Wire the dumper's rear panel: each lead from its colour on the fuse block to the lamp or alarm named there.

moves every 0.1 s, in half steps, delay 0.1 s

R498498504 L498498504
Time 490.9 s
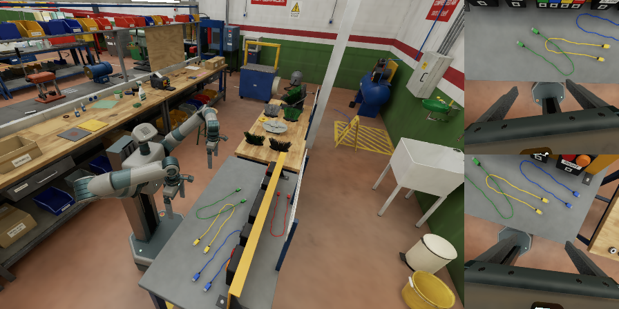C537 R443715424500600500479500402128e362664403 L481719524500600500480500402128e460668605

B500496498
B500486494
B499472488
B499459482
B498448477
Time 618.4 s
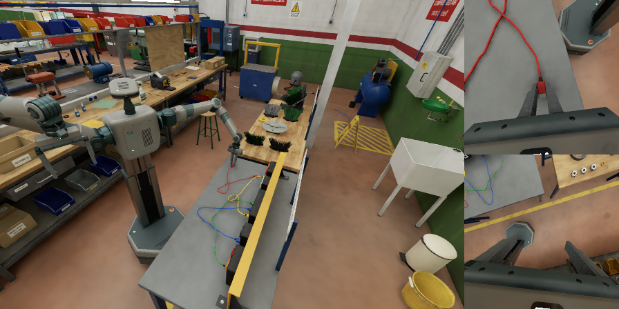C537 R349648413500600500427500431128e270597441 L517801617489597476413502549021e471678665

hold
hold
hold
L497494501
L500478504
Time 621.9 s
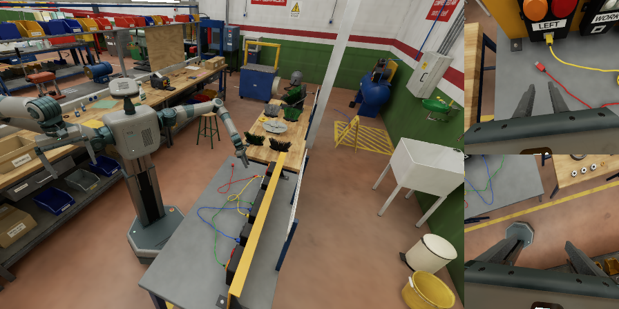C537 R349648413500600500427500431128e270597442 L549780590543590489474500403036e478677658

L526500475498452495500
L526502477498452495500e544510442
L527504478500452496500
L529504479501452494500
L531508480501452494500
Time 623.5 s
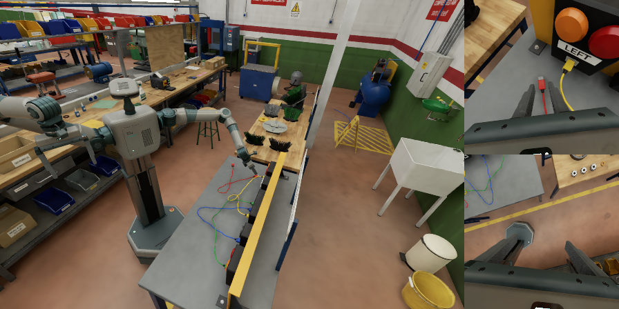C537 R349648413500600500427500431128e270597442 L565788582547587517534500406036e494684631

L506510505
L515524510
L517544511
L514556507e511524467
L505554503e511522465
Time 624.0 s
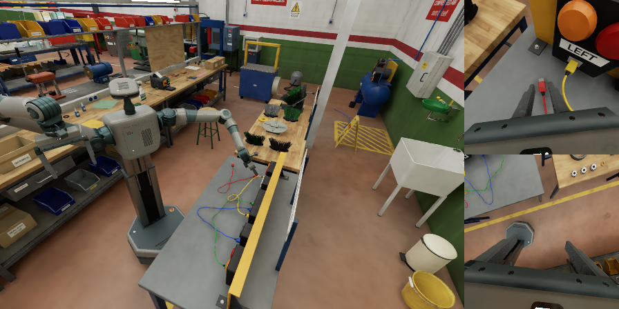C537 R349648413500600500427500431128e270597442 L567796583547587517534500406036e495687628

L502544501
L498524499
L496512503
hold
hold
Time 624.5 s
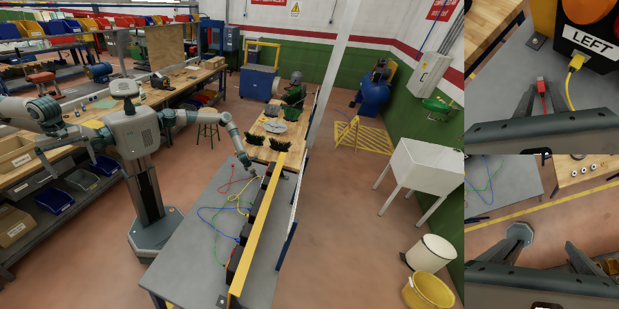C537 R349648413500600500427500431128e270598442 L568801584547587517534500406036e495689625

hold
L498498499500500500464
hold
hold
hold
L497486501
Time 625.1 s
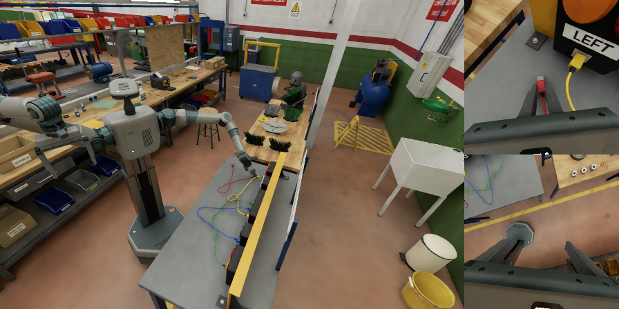C537 R349648413500600500427500431128e270598442 L568801583547587517534500406021e495689625

L497466501
L496436495
L493408487500502500500
L484396462500506500500
L472400433500512500500
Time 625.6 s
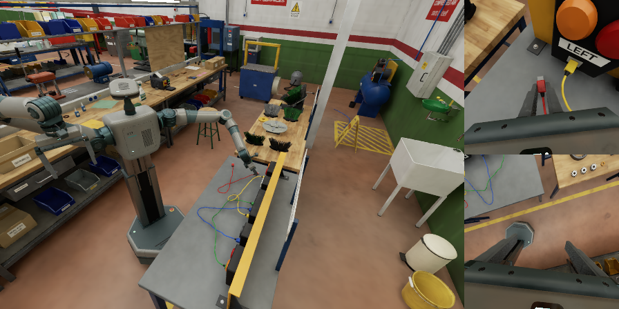C537 R349648413500600500427500431128e270598442 L567788581547587516533500405021e494684630

L459422402500518500500e509474482
L454446381500522500500
L449470369500524500500
L447484364500524500500
L445492365500526500500
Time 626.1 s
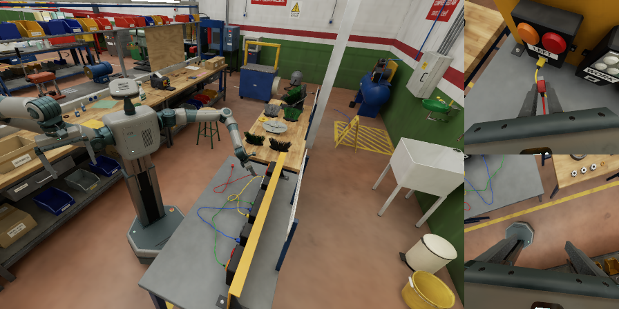C537 R349648413500600500427500431128e270598442 L558778558549587509518500402021e497682623

L445496365500526500500e522508415
L445496365500526500500e522502407
L446496363500526500500
L446496363498526499500
L446496363498526499500
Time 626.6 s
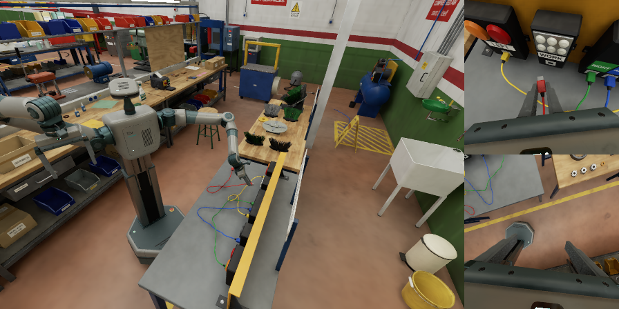C537 R348648413500600500427500431128e270597442 L547777529550587500499500400021e501683605

L446496363498526499500e508510398
L446496363500526500500e505508396
L446496366500526500500e501504390
L446496366499524502500
L447496364497524501500
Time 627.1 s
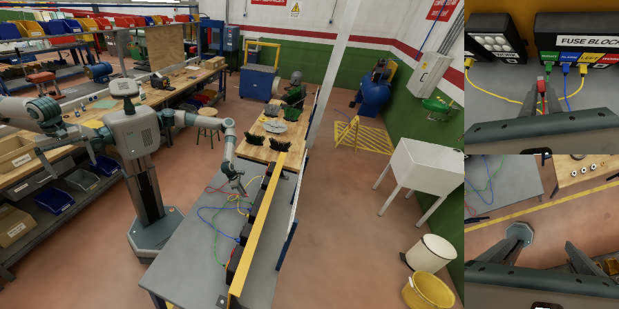C537 R348648413500600500427500431128e269597442 L536777500549587491481500402021e502684585

L448498362498526499500
L452504364500524500500e481514386
L459512363500522500500e474516378
L475524372500516500500e468522381
L495538389498510499500e464534393
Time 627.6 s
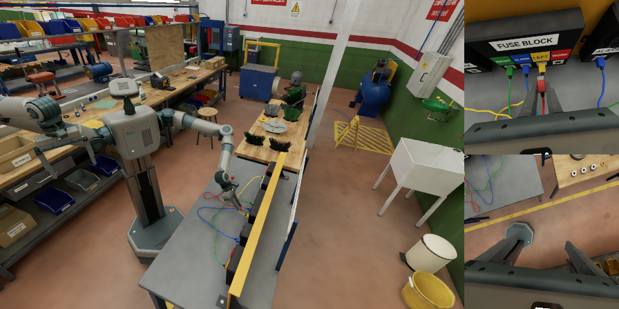C537 R348648413500600500427500431128e269597442 L527779471547587483466500406021e498687561

L513546419498506499500
L525542452
L525532479
L519518494
L509508500
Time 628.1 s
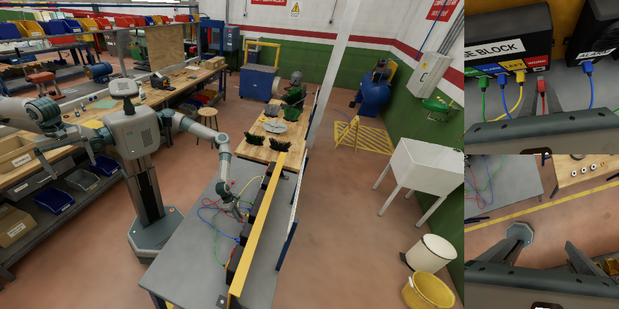C537 R348648413500600500427500431128e269597442 L531787460546587482463500407021e493693550

hold
L501500503
hold
hold
hold
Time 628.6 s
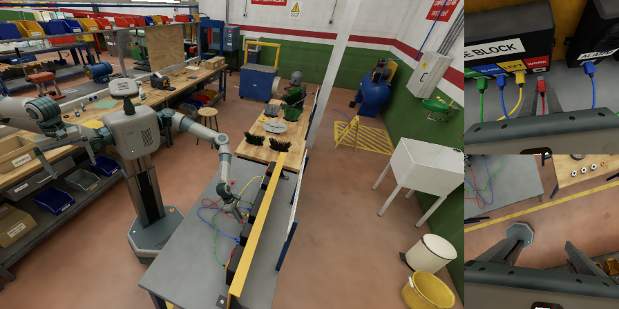C537 R348649413500600500427500431128e269597442 L531788460547587481463500407021e493694550

hold
hold
hold
hold
L502498505
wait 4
L510498498
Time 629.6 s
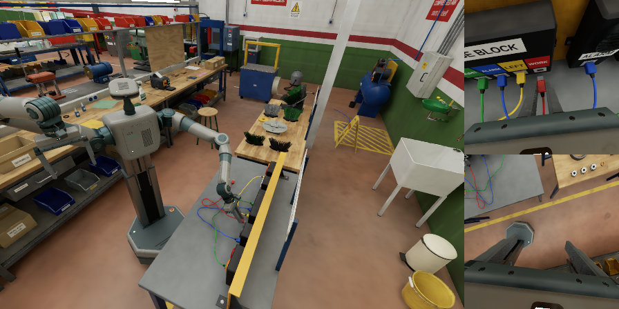C537 R348648413500600500427500431128e269597442 L532788460547587481463500407021e493694550

L519498494
L524498492
L521498495
L515498497
L514498496
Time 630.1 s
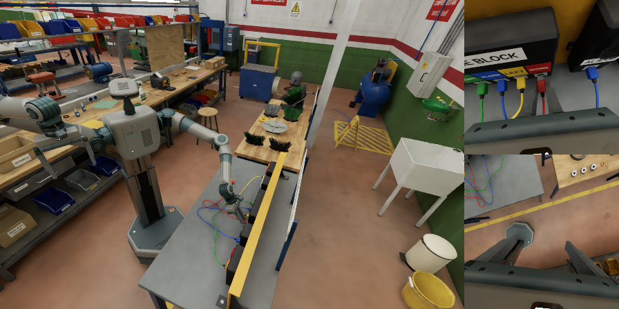C537 R348649413500600500427500431128e269597442 L536788458546587482463500407021e492695549

L514498496
L516498495
L524498492
L532498490499500497500
L535498489
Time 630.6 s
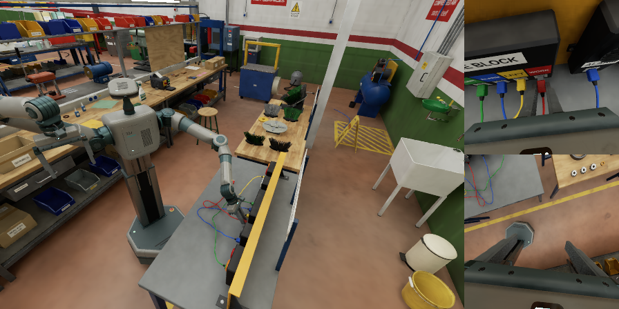C537 R347648413500600500427500431128e269597442 L536788458545588483464500407021e491696546

L540498489
hold
hold
L529498493
L502502505
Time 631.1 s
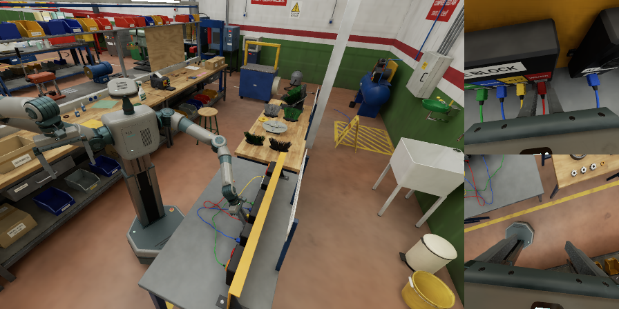C537 R348649413500600500427500431128e270597441 L540788456546587483463500407021e490696545

L494500508
L491500509
hold
L491500509
hold
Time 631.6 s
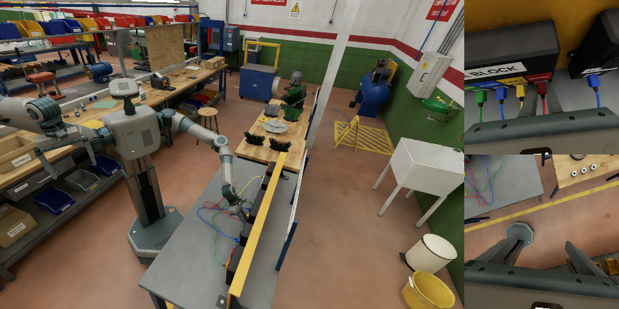C537 R349649413500600500427500431128e269597442 L540788456547586481463500407021e491696547

hold
L498496504500500500500
hold
hold
hold
L499498502
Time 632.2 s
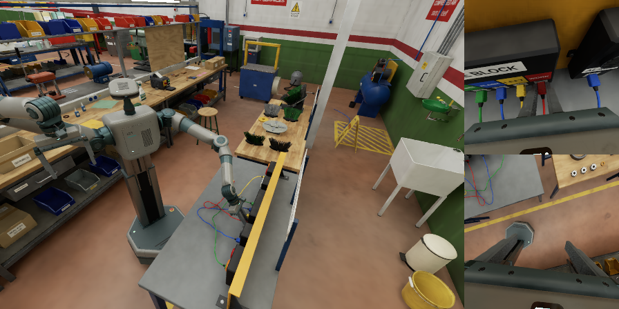C537 R348648413500600500427500431128e269597442 L540788456547586481463500407021e491696547

hold
hold
hold
L498498504500500500515
hold
hold
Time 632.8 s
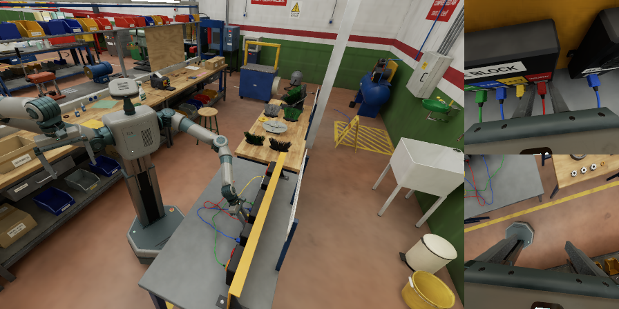C537 R348648413500600500427500431128e269597442 L540788456547586481463500407036e491696546

L491486509
L476470515501500503500
L464450533501496503500
L453436555501492503500
L455438578500480500500e529456556
